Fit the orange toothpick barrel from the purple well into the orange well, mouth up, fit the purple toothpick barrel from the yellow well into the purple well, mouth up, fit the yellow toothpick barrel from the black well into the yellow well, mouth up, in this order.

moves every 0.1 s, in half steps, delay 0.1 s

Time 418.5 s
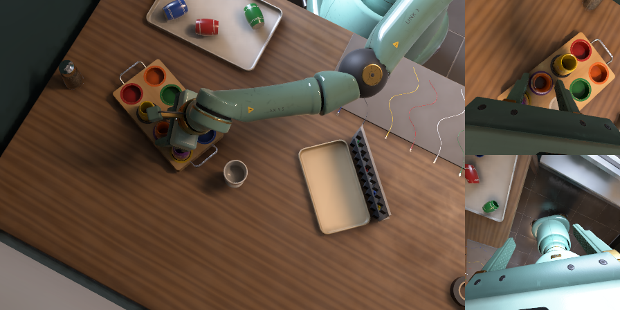C575 R530778464501600500484500599110e526721536 L471823345451587508520502598037e567778361

hold
hold
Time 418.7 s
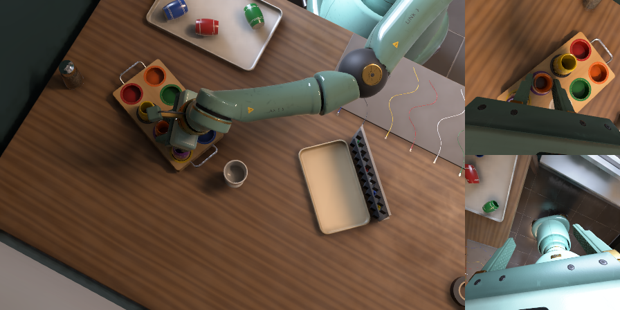C575 R530778464501600500484500599110e526721536 L471823345451587508519502598037e567778361

hold
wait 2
L500478500
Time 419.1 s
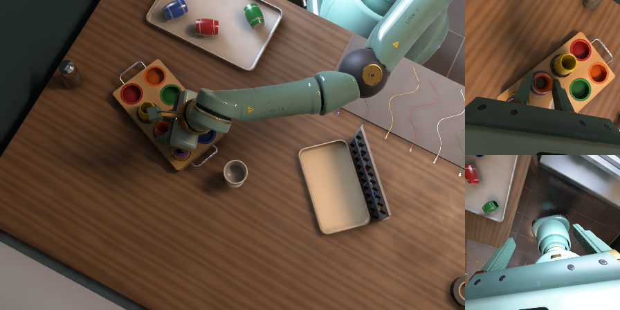C575 R530778464501600500484500599110e526721536 L471823345451587508519502598037e567778361

L500458500
L501442502
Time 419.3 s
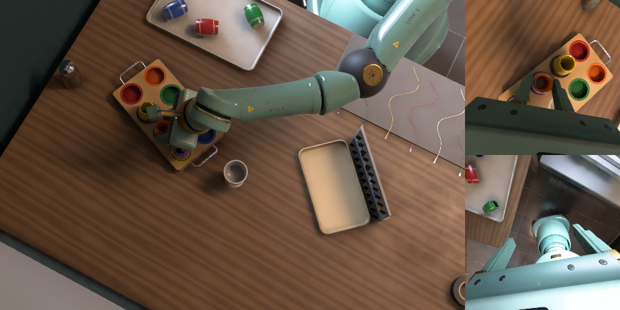C575 R530778464501600500484500599110e526721536 L471819345451587507519502598037e567776361

L501436504
L498436513
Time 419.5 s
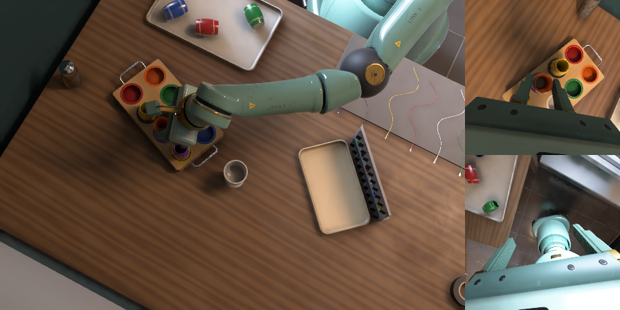C575 R530778464501600500484500599110e526721536 L471812346451587507519502598037e567774360

L495444528
L491464557
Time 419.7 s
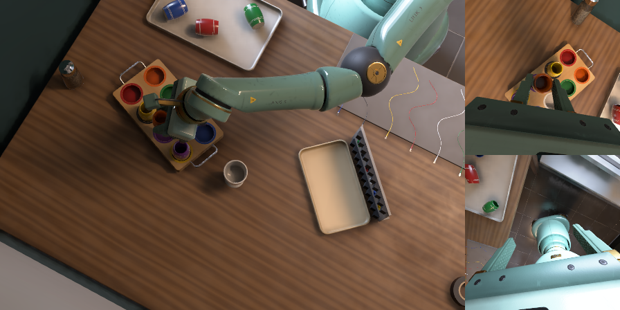C575 R530778464501600500484500599110e526721536 L470806348451587507519502598037e567772360

L489484583
L486496595
